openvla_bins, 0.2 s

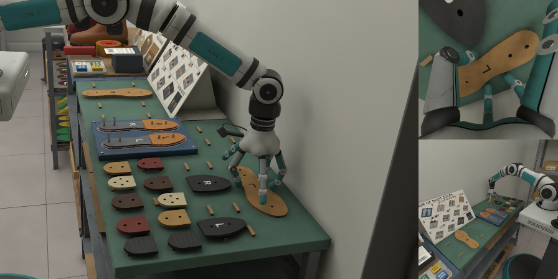R 116 104 1270, -8 90 42, 93 -9 36, 71, tips 0 -44 146, 113 -37 129, 26 35 147, -25 35 147, -113 -37 129. Base. Camera 641, 8 -90 -42

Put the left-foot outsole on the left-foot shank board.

128 129 128 128 128 128 115 128 128 128 128 128 128 128 128 128 128 128 128 128 128 128 128 128 128
